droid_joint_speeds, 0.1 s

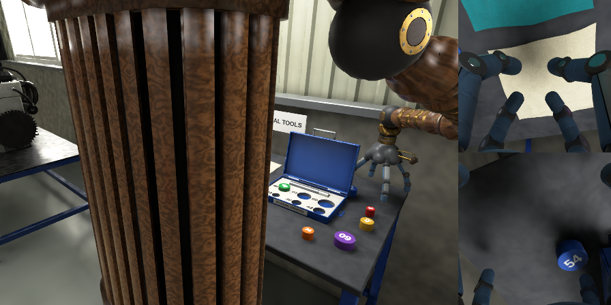R joints 26 67 -91 69 69 -81 -74, 788 -127 58, 0 0 -100, -49 87 0, 195, tips 0 -109 179, 110 0 179, 0 120 173, -109 0 179. L joints 79 62 -91 116 64 -100 -20, 560 420 157, 0 0 -100, -58 82 0, 53, tips 0 36 179, 36 0 179, 0 -36 179, -36 0 179. Torso joints 419. Base. Camera -367 -380 579, 69 64 -36, 68 -73 1

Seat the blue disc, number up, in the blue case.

[-0.06, -0.03, 0.00, -0.03, -0.02, 0.02, -0.03, 0.00, 0.000, 0.000, 0.000, 0.000, 0.000, 0.000, 0.000, 0.000, 0.000, 0.000, 0.000, 0.000, 0.00, 0.00, 0.00, 0.00, 0.00, 0.00, 0.00, 0.73, 0.000, 0.000, 0.000, 0.000, 0.000, 0.000, 0.000, 0.000, 0.000, 0.000, 0.000, 0.000, 0.000, 0.000, 0.000, 0.00]
